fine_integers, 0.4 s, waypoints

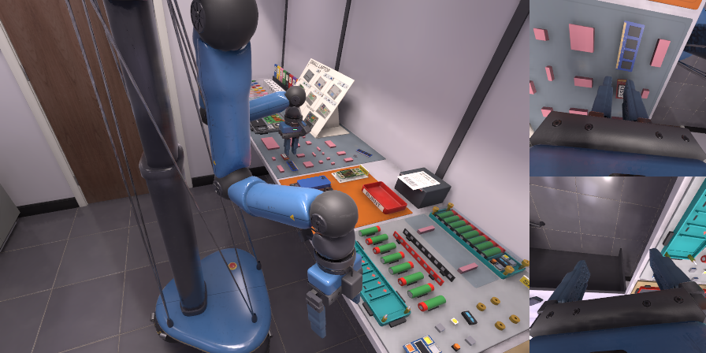R 240 -532 88, 12 -23 -97, 89 46 0, 94. L 345 134 50, 1 1 -100, -100 -9 -1, 20. Base. Camera 33 -763 602, 18 79 -59, 98 -21 3
24040,-53162,8840,15219,24874,-1963,9400,34522,13396,4967,-23088,21196,-1,2029,0,0,0

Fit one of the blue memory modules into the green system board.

24034,-53178,8831,15218,24876,-1955,9400,34048,8494,4470,-23151,21232,-90,2029,-83,6,2
